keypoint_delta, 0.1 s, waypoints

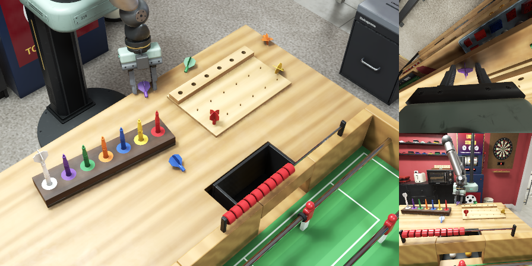R -138 1116 1127, 7 96 -26, 96 0 27, 46. Base. Camera 1130, 1 76 65, 100 -1 0

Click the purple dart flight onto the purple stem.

R500500500545500513455500488 B500499500
